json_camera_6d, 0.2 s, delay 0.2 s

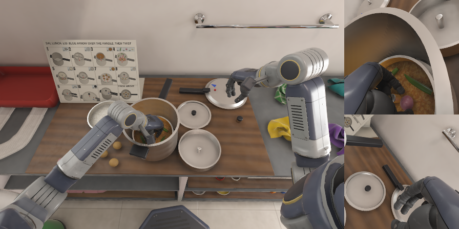R 218 -63 583, 0 58 81, -40 -75 53, 15, tips 15 31 125, 24 62 125, 6 62 126, -10 41 66, -21 39 60. L -79 98 698, -13 67 73, -74 43 -52, 17, tips 15 -24 125, 15 -69 125, 6 -44 64, -10 -42 58, -22 -41 52. Base. Head -9 54. Camera 693, 0 -58 -82
{"right": {"position": [0.218, -0.063, 0.583], "rotation": [-0.918, 0.324, -0.229, -0.396, -0.747, 0.533], "gripper": 0.015, "thumb": [0.015, 0.031, 0.125], "index": [0.024, 0.062, 0.125], "middle": [0.006, 0.062, 0.126], "ring": [-0.010, 0.041, 0.066], "little": [-0.021, 0.039, 0.060]}, "left": {"position": [-0.079, 0.098, 0.698], "rotation": [0.664, 0.609, -0.433, -0.735, 0.430, -0.524], "gripper": 0.017, "thumb": [0.015, -0.024, 0.125], "index": [0.015, -0.069, 0.125], "middle": [0.006, -0.044, 0.064], "ring": [-0.010, -0.042, 0.058], "little": [-0.022, -0.041, 0.052]}, "base": [0.000, 0.000, 0.000], "head": [-0.148, 0.951]}

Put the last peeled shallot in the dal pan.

{"right": {"position": [0.218, -0.063, 0.583], "rotation": [-0.918, 0.324, -0.228, -0.396, -0.747, 0.534], "gripper": 0.015, "thumb": [0.015, 0.031, 0.125], "index": [0.024, 0.062, 0.125], "middle": [0.006, 0.061, 0.126], "ring": [-0.010, 0.041, 0.065], "little": [-0.022, 0.039, 0.059]}, "left": {"position": [-0.084, 0.063, 0.648], "rotation": [0.678, 0.599, -0.425, -0.724, 0.448, -0.524], "gripper": 0.021, "thumb": [0.015, -0.020, 0.125], "index": [0.015, -0.073, 0.125], "middle": [0.006, -0.044, 0.070], "ring": [-0.010, -0.042, 0.062], "little": [-0.022, -0.040, 0.054]}, "base": [0.000, 0.000, 0.000], "head": [-0.146, 0.951]}
